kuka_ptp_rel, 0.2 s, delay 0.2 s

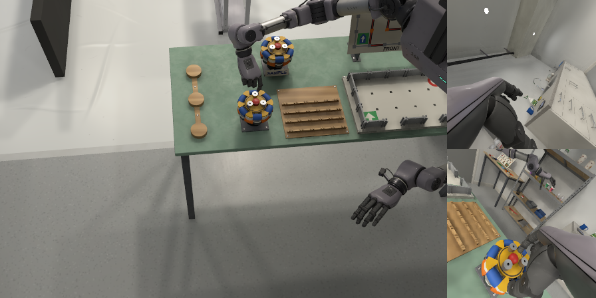R joints 8 51 81 87 -91 -87, 401 -494 1005, 0 0 -100, 15 99 -1, 37, tips 15 11 124, 24 82 126, 5 43 74, -11 40 66, -27 38 60. L joints -18 8 125 159 25 -167, 485 217 1096, 72 25 -65, -69 13 -71, 96, tips 15 12 123, 26 -105 124, 5 -106 125, -16 -106 122, -40 -102 103. Torso joints 632. Base. Camera 1226 440 2556, -30 -41 -86, -82 58 1

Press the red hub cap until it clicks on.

R: PTP_REL {A1 -3.28, A2 4.36, A3 -1.10, A4 4.95, A5 1.71, A6 -2.96}
R: GRIP(49.5)
L: PTP_REL {A1 0.03, A2 0.12, A3 0.02, A4 -0.01, A5 0.06, A6 0.10}
